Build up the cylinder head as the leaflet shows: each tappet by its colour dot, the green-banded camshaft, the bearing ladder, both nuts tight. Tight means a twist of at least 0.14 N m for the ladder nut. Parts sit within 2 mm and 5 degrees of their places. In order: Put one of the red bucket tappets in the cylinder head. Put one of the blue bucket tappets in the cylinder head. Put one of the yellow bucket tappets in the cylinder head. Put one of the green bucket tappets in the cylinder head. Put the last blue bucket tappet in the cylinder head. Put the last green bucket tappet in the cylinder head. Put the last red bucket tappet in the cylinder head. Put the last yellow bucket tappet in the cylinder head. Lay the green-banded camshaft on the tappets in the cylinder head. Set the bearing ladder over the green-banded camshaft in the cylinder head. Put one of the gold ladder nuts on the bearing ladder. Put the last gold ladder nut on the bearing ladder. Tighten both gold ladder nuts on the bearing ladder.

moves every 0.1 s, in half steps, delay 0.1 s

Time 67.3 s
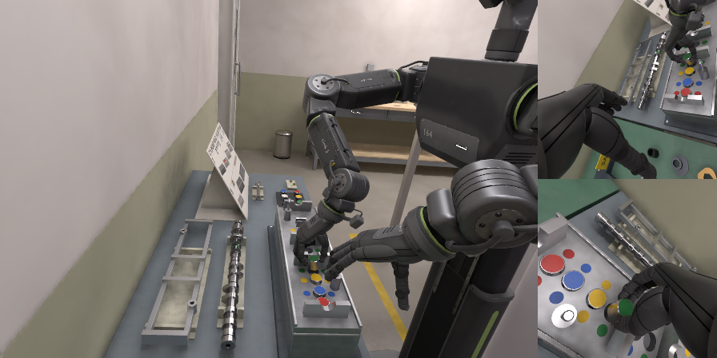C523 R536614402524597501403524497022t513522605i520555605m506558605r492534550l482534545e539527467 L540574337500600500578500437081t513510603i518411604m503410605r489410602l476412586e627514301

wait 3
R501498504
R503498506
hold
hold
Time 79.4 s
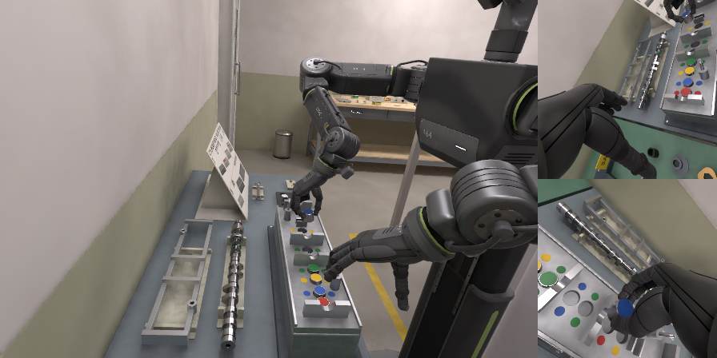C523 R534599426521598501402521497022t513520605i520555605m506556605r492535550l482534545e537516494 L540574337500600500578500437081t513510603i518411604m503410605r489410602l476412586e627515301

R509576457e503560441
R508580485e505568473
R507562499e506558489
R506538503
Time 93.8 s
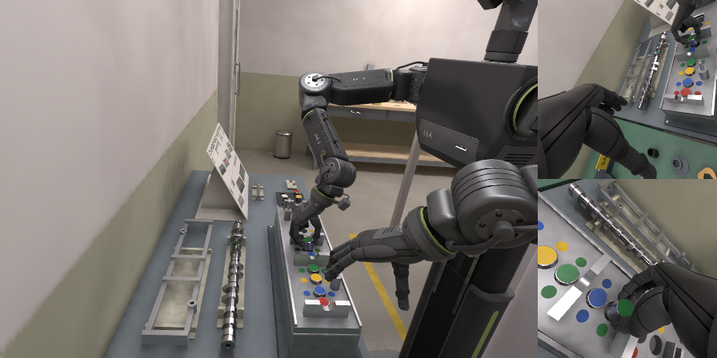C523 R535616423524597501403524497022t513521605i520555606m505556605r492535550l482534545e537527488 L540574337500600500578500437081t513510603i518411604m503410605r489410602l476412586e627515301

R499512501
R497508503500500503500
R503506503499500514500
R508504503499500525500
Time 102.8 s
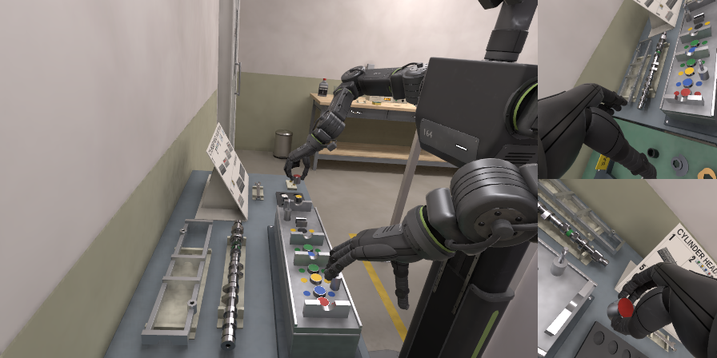C523 R532598487505600500400505498022t513521604i520555605m505556605r492535550l482534546e586523553 L540574337500600500578500437081t513510603i518411604m503410605r489410602l476412586e626514301

R505494339501498483500
R507498339499500482500e361528375
R509498340499500482500e365500355
R507508350501500483500e378476349
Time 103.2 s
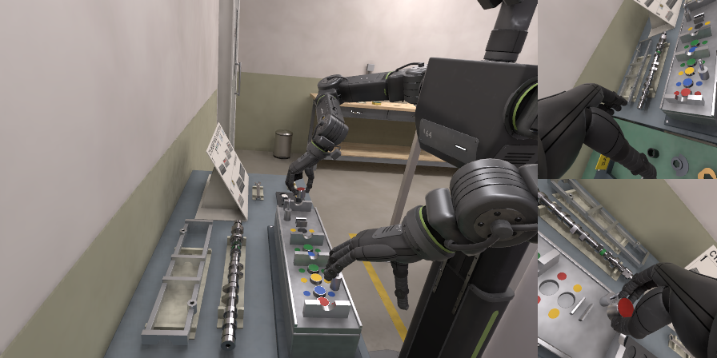C523 R533598460516599500401516497022t513521604i520555605m505556605r492535550l482534546e562531537 L540574337500600500578500437081t513510603i518411604m503410605r489410602l476412586e627515301

R507520369501500486500e401466347
R507548410500500492500e433474379
R508570452e462490413
R506580486e484514450
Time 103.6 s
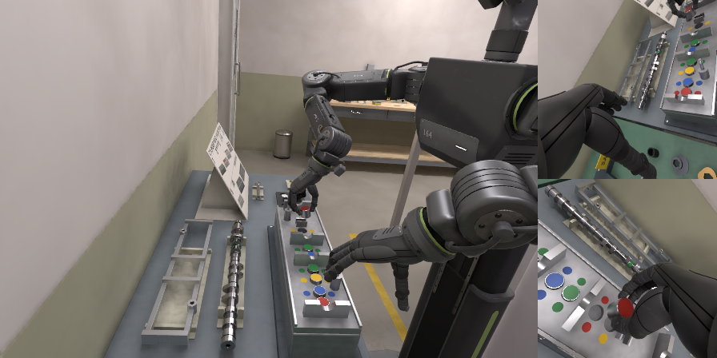C523 R534603439524597501403524497022t513521604i520555605m505556605r492535550l482534546e544527512 L540574336500600500578500437081t513510603i518411604m503410605r489410602l476412586e627515301

R507572502
R507548505
hold
R501506501500500500500
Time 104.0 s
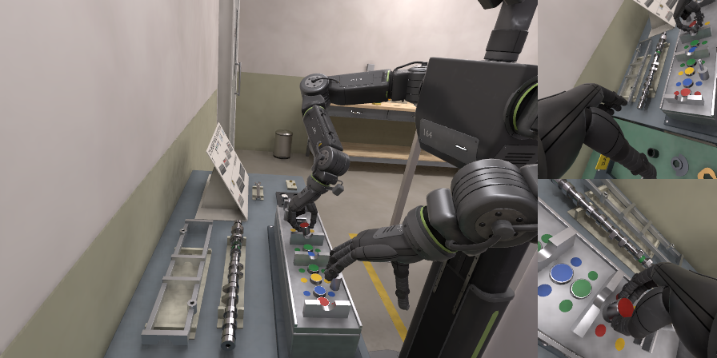C523 R534614438524597500403524497022t513521604i520555605m505556605r492535550l482534546e542530506 L540574337500600500578500437081t513510603i518411604m503410605r489410602l476412586e627515301

hold
hold
hold
R504506504
R504512504
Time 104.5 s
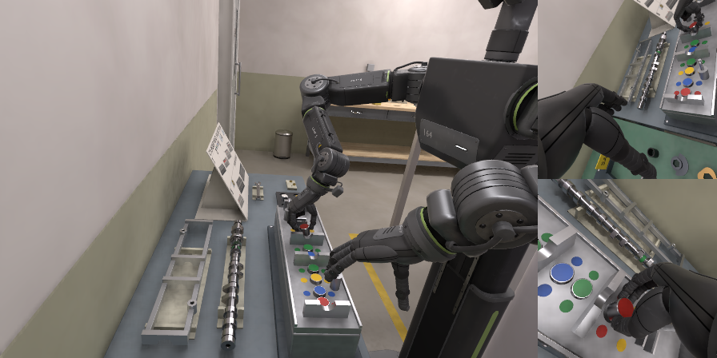C523 R534615438524597500403524497022t513521604i520555605m505556605r492535550l482534546e542531506 L540574337500600500578500437081t513510603i518411604m503410605r489410602l476412586e627515301

R506516503
R504516502
R500512503
R497508503500500503500
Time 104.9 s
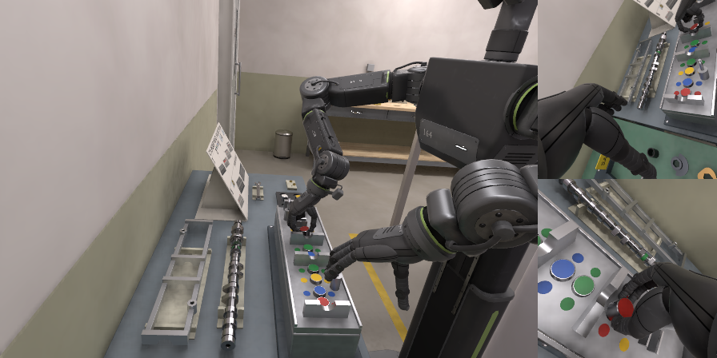C523 R535617438524597500403524497022t513521604i520555605m505556605r492535550l482534546e542532505 L540574337500600500578500437081t513510603i518411604m503410605r489410602l476412586e627515301

R500506503499500514500
R507504502500500527500
R514504503498500537500e502522487
R515506502497500538500
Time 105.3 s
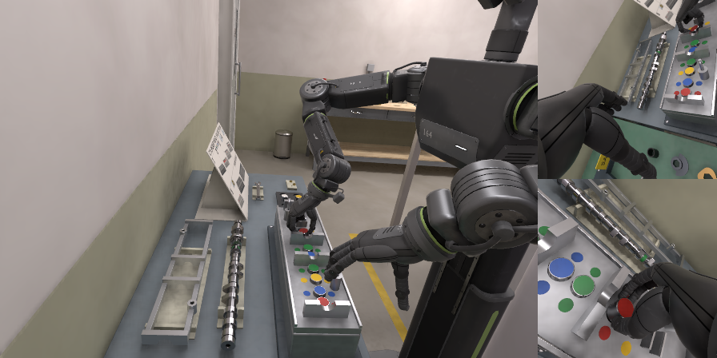C523 R534619438518598501402518497022t513520604i520555605m505556605r492535550l482534546e542534505 L540574337500600500578500437081t513510603i518411604m503410605r489410602l476412586e627515301

R513506502499500528500
R508506500
hold
hold
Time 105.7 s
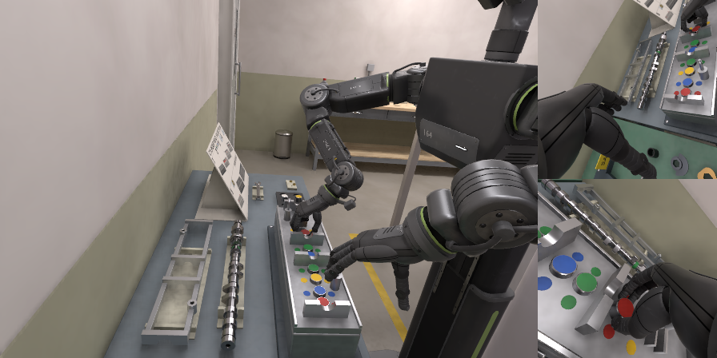C523 R535620438500600500400500497022t512521604i520555605m505556605r492535550l482534546e543538503 L540574337500600500578500437081t513510603i518411604m503410605r489410602l476412586e627515301

Rt501506499m500498500r500500499
hold
hold
R501500501
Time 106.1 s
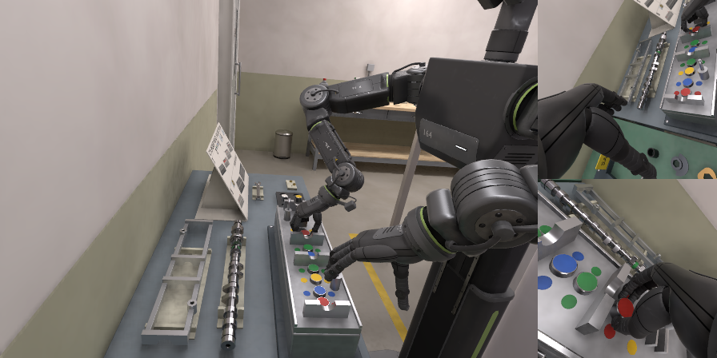C523 R536620438500600500400500497022t513521604i520555605m505557606r492535550l482534545e543538502 L540574337500600500578500437081t513510603i518411604m503410605r489410602l476412586e627515301

Rt501504499
Rt500501500i500499500m500499500
Rt500499500i500501500m500501500
Rt500499500i500502500m500502500
Rt500498500i500502500m500502500
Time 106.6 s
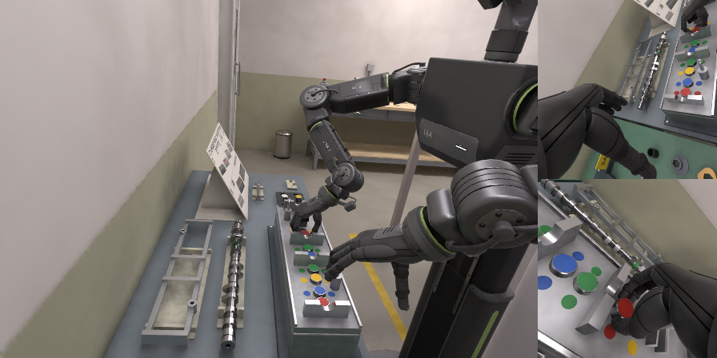C523 R535620438500600500400500497024t512520604i520556605m505557606r492535549l482534545e543538502 L540574337500600500578500437081t513510603i518411604m503410605r489410602l476412586e627515301

Rt500498500i500503500m500503500
Rt500497500i500504500m500504500r500500501
Rt500498500i500504500r500499502l500499502
Rr500499504
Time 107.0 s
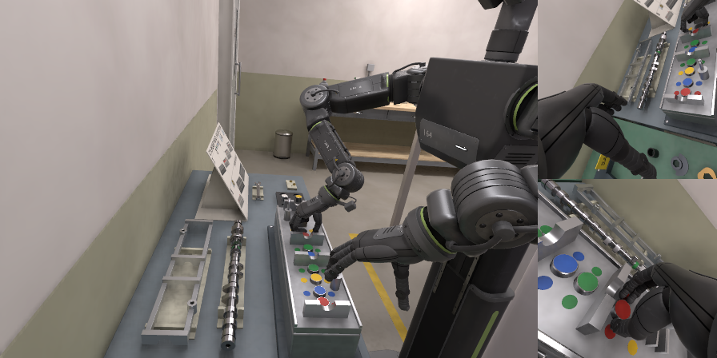C523 R536620438500600500400500497030t512517604i520560605m505561606r492535550l482534545e543538502 L540574337500600500578500437081t513510603i518411604m503410605r489410602l476412586e627515301

Rr500499504l500499503
R503494503m500500499r500500504l501499502
R501468504r500500502l501499502
R498438504l500500501e492460512
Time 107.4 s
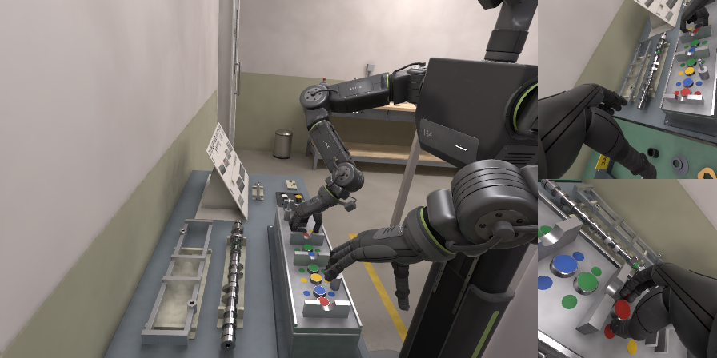C523 R536619438500600500400500497032t512517604i520562605m505562605r492534554l482533549e543538502 L540574337500600500578500437081t513510603i518411604m503410605r489410602l476412586e627515301

R498410513r500500501l500500501e486426518
R497398527e487402528
R497414565e507406567
R497438606e536426608
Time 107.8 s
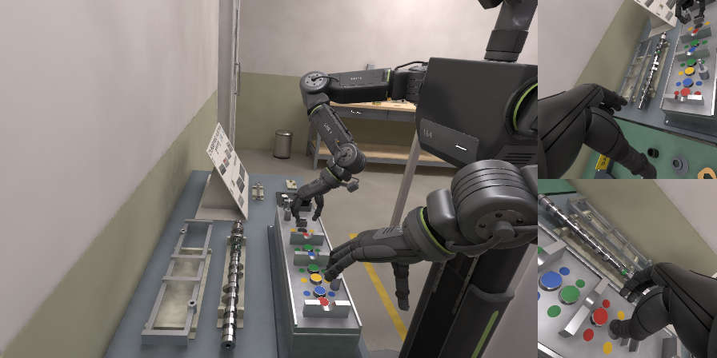C523 R535605440500600500400500497033t512517604i520562605m505562605r492534556l482533550e541528505 L540574337500600500578500437081t513510603i518411604m503410605r489410602l476412586e627515301

R498464640e568450643
R499480656e600472660
R500492657499500499500e639502671
R501500656e667522656
